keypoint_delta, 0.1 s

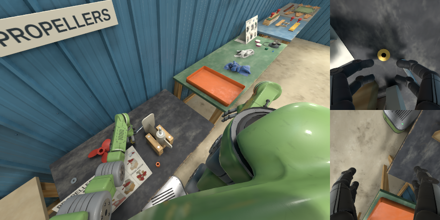R 429 593 348, 0 100 0, -95 0 32, 126, tips 18 -74 147, 18 74 147, -18 74 147, -18 -74 147. L -263 850 361, 0 100 0, -27 0 96, 44, tips 19 30 131, 18 -30 131, -18 -30 131, -18 30 131. Base. Camera 931, 0 81 59, 100 0 0

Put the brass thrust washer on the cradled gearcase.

R500500501500501499500501499 L499506500494499499504500503t500500500i500501500m500500500r500500500 B500500500
